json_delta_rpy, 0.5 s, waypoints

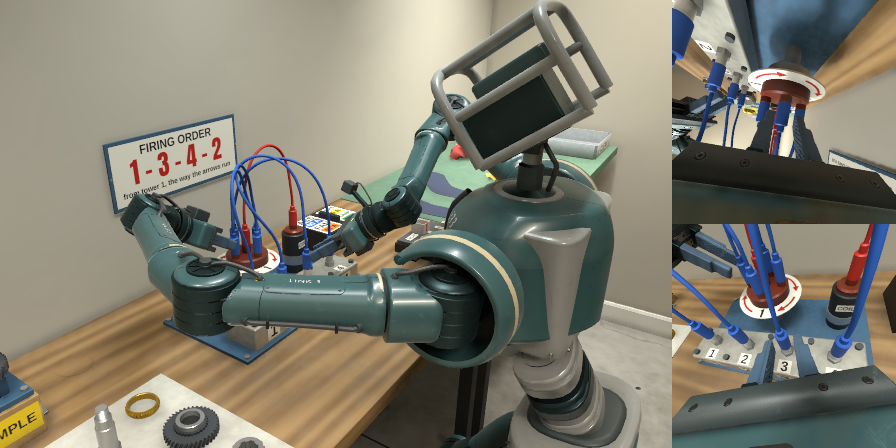R 443 1 961, 77 29 -56, 36 -93 0, 27. L 578 132 996, 1 -83 -55, 100 1 0, 27. Base. Camera -213 828 1466, 55 -74 -39, -81 -59 -1

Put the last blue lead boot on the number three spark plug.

{"right": {"position": {"x": -23.7, "y": -48.5, "z": 94.0}, "rotation": {"roll": -0.3, "pitch": -0.1, "yaw": 0.1}}, "left": {"position": {"x": 1.8, "y": 94.8, "z": 18.7}, "rotation": {"roll": 0.1, "pitch": -0.2, "yaw": 0.2}}}
